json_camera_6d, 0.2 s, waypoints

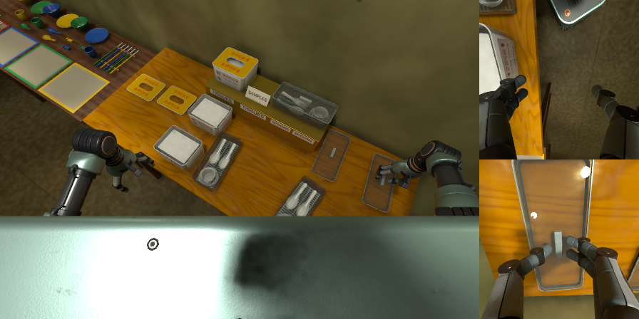R 593 79 841, -5 40 92, -89 -43 14, 20, tips 0 -20 145, 12 18 147, -12 18 147. L -361 56 730, 0 41 91, -54 77 -35, 102, tips 0 60 145, 12 -59 147, -12 -58 147. Base. Head 0 65. Camera 834, 0 -42 -91
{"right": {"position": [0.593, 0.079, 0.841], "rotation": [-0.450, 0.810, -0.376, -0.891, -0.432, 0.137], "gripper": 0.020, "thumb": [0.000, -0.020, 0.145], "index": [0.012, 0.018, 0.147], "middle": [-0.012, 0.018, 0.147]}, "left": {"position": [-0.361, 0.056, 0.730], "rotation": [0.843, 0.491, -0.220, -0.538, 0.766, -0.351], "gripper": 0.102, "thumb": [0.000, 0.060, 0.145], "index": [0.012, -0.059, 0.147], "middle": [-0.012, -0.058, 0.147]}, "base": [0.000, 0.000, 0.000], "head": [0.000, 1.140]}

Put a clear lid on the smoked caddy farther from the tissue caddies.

{"right": {"position": [0.593, 0.083, 0.848], "rotation": [-0.450, 0.810, -0.376, -0.892, -0.431, 0.139], "gripper": 0.012, "thumb": [0.000, -0.015, 0.145], "index": [0.012, 0.012, 0.147], "middle": [-0.012, 0.013, 0.147]}, "left": {"position": [-0.361, 0.056, 0.730], "rotation": [0.843, 0.491, -0.220, -0.538, 0.766, -0.351], "gripper": 0.102, "thumb": [0.000, 0.060, 0.145], "index": [0.012, -0.059, 0.147], "middle": [-0.012, -0.058, 0.147]}, "base": [0.000, 0.000, 0.000], "head": [0.000, 1.140]}
